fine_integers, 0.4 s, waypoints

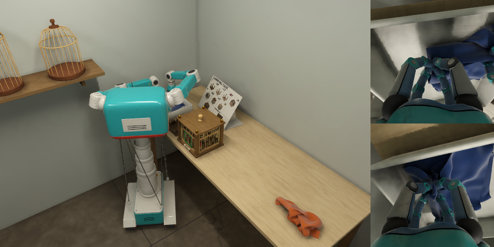R 542 -245 55, 0 0 -100, -89 47 0, 2, tips 0 -8 121, 12 0 121, 0 8 122, -11 0 119. L 481 -133 51, 7 -14 -99, 92 -37 12, 0, tips 0 10 122, 7 0 119, 0 -4 122, -10 0 121. Base. Camera -1658 -256 1353, 81 -4 -59, -6 -100 -2
54168,-24461,5462,16217,-26851,6,208,0,-756,12120,1242,0,12059,0,793,12167,-1109,0,11946,48059,-13254,5101,24730,16677,-368,17,0,957,12248,705,0,11921,0,-400,12234,-961,0,12140,0,0,0

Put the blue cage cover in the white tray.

54338,-24251,4463,16251,-26915,58,0,0,1031,10837,-1288,0,10255,0,-1964,9992,1187,0,10321,48256,-12836,4064,24829,16740,-126,0,0,-1249,10756,-1390,0,10346,0,2487,9705,1705,0,10103,2,0,3
